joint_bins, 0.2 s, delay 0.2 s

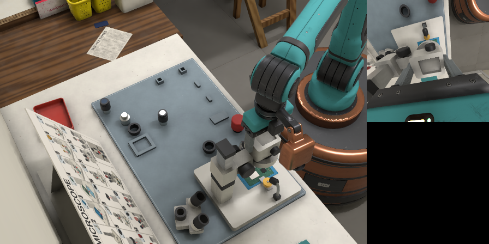R joints -24 5 92 0 82 -65, 660 263 193, 1 0 -100, -100 2 -1, 70. Camera 1164 743 1183, -30 -51 -80, -85 53 -2

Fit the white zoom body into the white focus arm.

128 128 129 128 127 128 139
